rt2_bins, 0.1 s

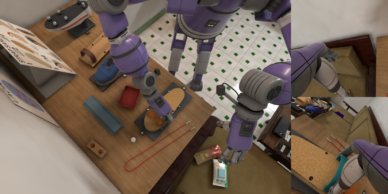R 447 -203 51, 0 0 -100, 63 78 0, 96, tips 16 -12 123, 23 103 125, 7 107 125, -10 41 60. L 598 -26 260, 0 0 -100, -100 0 0, 96, tips 15 12 123, 21 -106 124, 4 -106 125, -13 -107 122. Base. Camera 701 -291 814, -39 1 -92, -8 100 5

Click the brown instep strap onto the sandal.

0 128 128 132 128 128 128 0 128 128 128 127 127 128 128 126 127 128 128 128 128 128 128 128 128 128 0 128 128 128 128 128 128 128 128 128 128 128 128 128 128 128
